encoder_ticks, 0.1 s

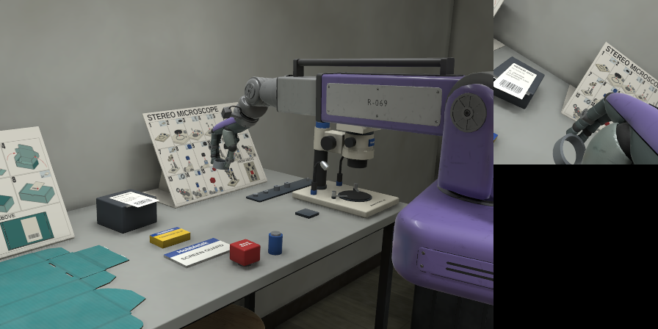R joints 22 86 115 6 -45 -3, 728 -239 189, 9 4 -100, 94 -35 7, 32, tips 15 21 122, 24 68 123, 6 68 123, -7 29 64, -17 31 56. Torso joints 700. Base. Camera -58 901 530, 51 -82 -24, -85 -53 3
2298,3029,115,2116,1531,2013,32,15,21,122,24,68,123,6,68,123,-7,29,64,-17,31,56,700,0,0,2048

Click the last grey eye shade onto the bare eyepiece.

2367,3059,94,2170,1509,1968,17,18,47,114,22,54,120,6,56,119,-8,29,62,-17,31,57,700,0,0,2048
